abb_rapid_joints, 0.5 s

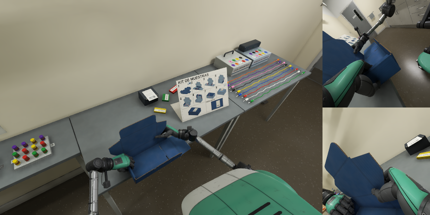R joints 29 30 -23 80 123 -37 -10, 598 -104 895, 4 99 -13, 99 -2 15, 0, tips 16 40 123, 21 53 126, 2 50 123, -15 47 121, -27 50 110. L joints 47 30 -32 79 87 -85 -70, 525 118 829, 0 -19 -98, 6 98 -19, 4, tips 16 -41 121, 21 -61 124, 4 -60 125, -12 -66 121, -27 -61 109. Torso joints 227. Base. Camera 114 196 1752, 57 -38 -73, -53 -85 3
T_ROB_R: MoveAbsJ [28.9,30.4,-22.6,80.2,123.3,-37.4,-10.0], vmax, fine, tool0;
T_ROB_R: g_MoveTo 0.0;
T_ROB_R: Set_thumb [16.0,40.4,123.4];
T_ROB_R: Set_index [20.9,52.5,125.6];
T_ROB_R: Set_middle [1.9,49.9,122.8];
T_ROB_R: Set_ring [-14.7,46.7,121.2];
T_ROB_R: Set_little [-27.5,49.9,109.6];
T_ROB_L: MoveAbsJ [47.3,29.9,-31.5,78.9,87.2,-84.7,-70.1], vmax, fine, tool0;
T_ROB_L: g_MoveTo 4.3;
T_ROB_L: Set_thumb [16.0,-41.4,121.1];
T_ROB_L: Set_index [20.5,-61.1,124.3];
T_ROB_L: Set_middle [4.4,-60.4,124.6];
T_ROB_L: Set_ring [-12.1,-65.9,121.2];
T_ROB_L: Set_little [-27.3,-61.3,108.8];
Set_torso [227.2];
Set_base [0.0,0.0,0.0];

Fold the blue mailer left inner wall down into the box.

T_ROB_R: MoveAbsJ [29.1,30.5,-23.2,79.4,122.8,-37.5,-9.8], vmax, fine, tool0;
T_ROB_R: Set_thumb [12.3,76.3,102.5];
T_ROB_R: Set_index [18.3,25.0,110.2];
T_ROB_R: Set_middle [4.6,40.2,116.9];
T_ROB_R: Set_ring [-9.2,34.9,113.5];
T_ROB_R: Set_little [-27.4,49.9,109.6];
T_ROB_L: MoveAbsJ [55.5,27.5,-43.4,81.3,71.0,-89.3,-57.4], vmax, fine, tool0;
T_ROB_L: g_MoveTo 0.1;
T_ROB_L: Set_thumb [18.3,-60.3,112.5];
T_ROB_L: Set_index [20.3,-48.6,120.3];
T_ROB_L: Set_middle [4.2,-53.1,122.3];
T_ROB_L: Set_ring [-12.1,-62.7,120.2];
T_ROB_L: Set_little [-27.6,-60.1,109.1];
Set_base [-0.2,0.0,0.0];
